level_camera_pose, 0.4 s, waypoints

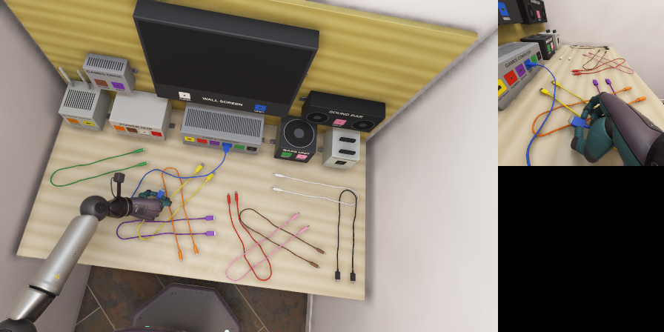R -187 1129 260, 20 82 53, 93 0 -36, 6, tips 19 32 107, 18 63 107, 6 45 63, -10 43 56, -22 42 51. Base. Camera 1158, 10 94 32, 99 -11 0
R453782315520582553593500464006t500500500i500500500m500500500r500500500l500500500 B500500500

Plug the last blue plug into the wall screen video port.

R458758317517583553595500469000t501517490i503484491l501500500
